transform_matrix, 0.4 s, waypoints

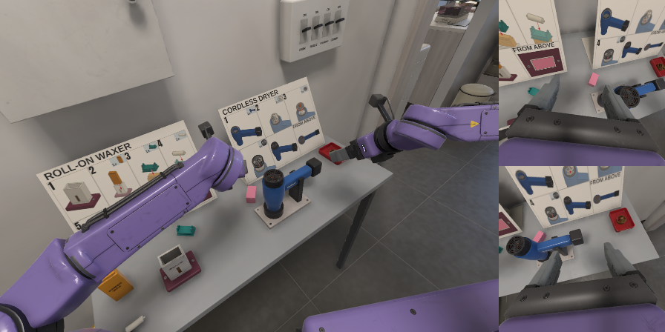R 505 -90 236, 65 23 -72, 34 -94 0, 80. L 495 246 236, 68 0 -73, 1 -100 1, 80. Base. Camera 58 213 640, 74 -5 -67, -15 -99 -8
right matrix: 0.679 0.336 0.653 0.505 0.242 -0.942 0.233 -0.090 0.693 0.000 -0.721 0.236; gripper: 0.080
left matrix: 0.731 0.010 0.682 0.495 0.016 -1.000 -0.002 0.246 0.682 0.013 -0.731 0.236; gripper: 0.080
base: 0.000 0.000 0.000

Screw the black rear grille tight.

done
